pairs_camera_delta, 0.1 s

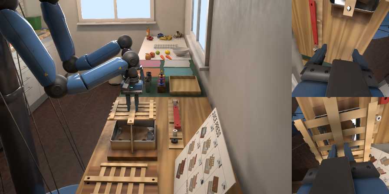R -60 47 1191, 2 92 39, 100 -1 -4, 25. L -58 -75 1394, 21 90 38, -98 18 12, 84. Base. Camera 709, -3 -92 -40

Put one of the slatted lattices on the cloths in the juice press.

R: position x=+0 y=+2 z=+1 grip=-25 | L: position x=+0 y=+0 z=+0 | base forward=+0 left=+0 turn_left=+0.0
